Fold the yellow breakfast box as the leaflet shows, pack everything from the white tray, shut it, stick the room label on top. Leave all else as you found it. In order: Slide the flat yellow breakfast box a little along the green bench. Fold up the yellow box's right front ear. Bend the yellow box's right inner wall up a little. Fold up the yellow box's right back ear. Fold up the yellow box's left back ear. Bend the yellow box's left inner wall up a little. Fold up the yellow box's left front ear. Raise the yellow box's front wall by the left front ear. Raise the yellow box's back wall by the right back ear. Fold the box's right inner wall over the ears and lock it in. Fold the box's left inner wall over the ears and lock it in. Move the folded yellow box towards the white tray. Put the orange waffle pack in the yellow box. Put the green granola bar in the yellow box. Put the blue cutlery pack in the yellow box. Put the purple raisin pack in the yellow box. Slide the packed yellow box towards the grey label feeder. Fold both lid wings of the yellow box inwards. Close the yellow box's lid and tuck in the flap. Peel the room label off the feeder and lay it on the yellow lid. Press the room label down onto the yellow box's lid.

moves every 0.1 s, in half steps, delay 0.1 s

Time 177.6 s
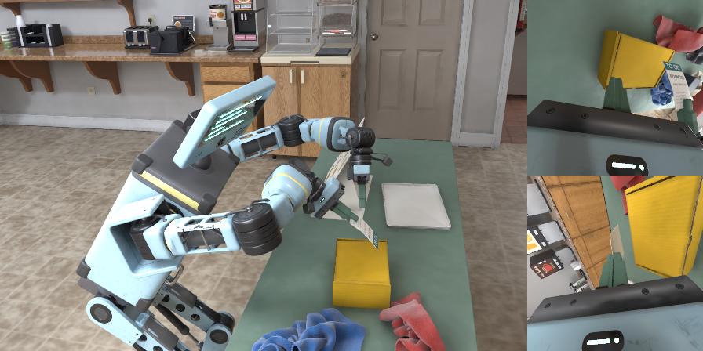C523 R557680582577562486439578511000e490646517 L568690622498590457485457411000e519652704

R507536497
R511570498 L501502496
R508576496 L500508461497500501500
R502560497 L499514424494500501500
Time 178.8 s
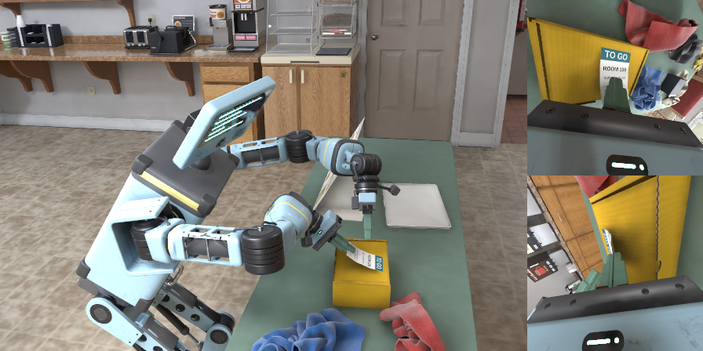C523 R554706582577562487439578511000e493659516 L566699585496586449486449415000e524658677

R491518503 L486556488
R493514503 L489542498
L494530501
L502522501
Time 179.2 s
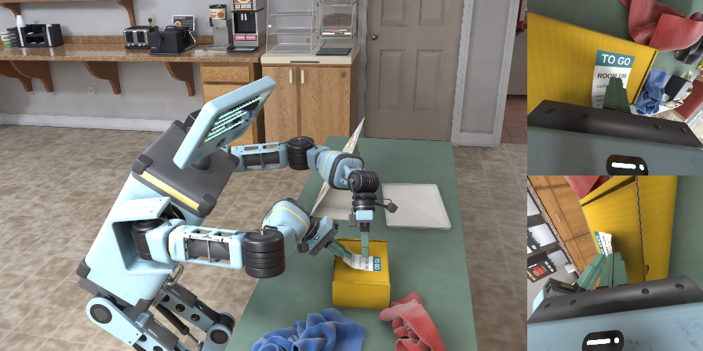C523 R552711583577562487439578511000e493662516 L563710581496585448486448416000e525664676

R500500500 L516512498
L532508495
L545508494
L543508493
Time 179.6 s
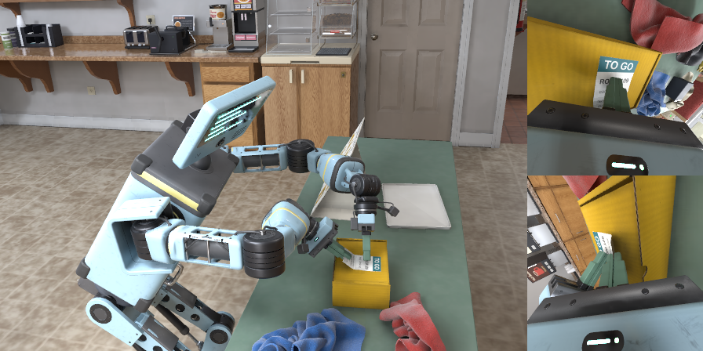C523 R552711583577562487439578511000e493662516 L565712581495585447486447416000e525666674

R497500501499500502500 L531510494
R497500501499500502500 L517514497
hold
hold
